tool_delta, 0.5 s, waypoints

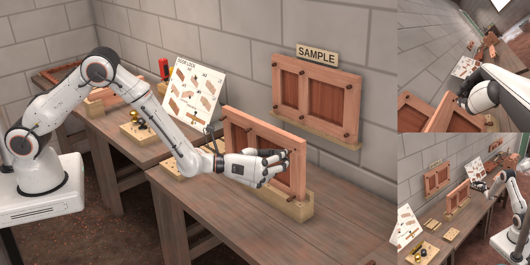R 191 763 1268, 82 15 54, 55 0 -83, 2, tips 22 54 176, 33 76 178, 8 79 178, -15 61 79, -31 60 72. Base. Camera 1044, -5 46 89, 99 10 0

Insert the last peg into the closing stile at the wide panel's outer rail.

R500498511500500500498t498512496i499496499m500490495r500500500l501499501 B500500500
